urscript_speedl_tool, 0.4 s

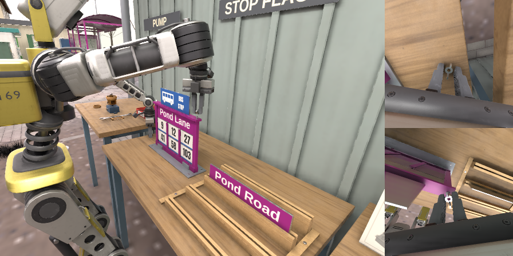R 26 210 760, 0 100 0, 94 0 -34, 14. L -244 477 1146, 0 100 0, -19 0 98, 22. Base. Camera 493, 1 35 94, 100 -3 0

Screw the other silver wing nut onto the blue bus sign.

speedl(in_tool([0.000, 0.000, 0.000, 0.00, 0.00, 0.00]), a=5) # right
rq_move(254) # right
speedl(in_tool([0.000, 0.001, -0.015, 0.02, -0.01, -0.02]), a=5) # left
rq_move(255) # left
set_base([0.000, 0.000, 0.000])
